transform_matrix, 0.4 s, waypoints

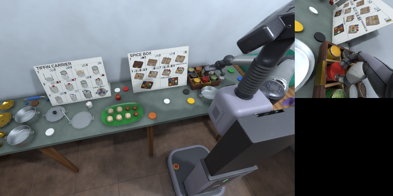R 491 -151 84, 0 0 -100, 64 77 0, 26, tips 13 20 104, 20 58 105, 5 59 105, -8 34 55. Base. Camera -266 435 916, 61 -11 -78, -20 -98 -2
matrix: -0.766 0.643 0.000 0.491 0.643 0.766 -0.002 -0.151 -0.001 -0.002 -1.000 0.084; gripper: 0.026; thumb: 0.013 0.020 0.104; index: 0.020 0.058 0.105; middle: 0.005 0.059 0.105; ring: -0.008 0.034 0.055
base: 0.000 0.000 0.000

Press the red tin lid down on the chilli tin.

matrix: -0.766 0.643 -0.002 0.490 0.643 0.766 -0.003 -0.152 -0.001 -0.003 -1.000 0.072; gripper: 0.028; thumb: 0.012 0.019 0.104; index: 0.020 0.059 0.105; middle: 0.005 0.060 0.105; ring: -0.008 0.034 0.056
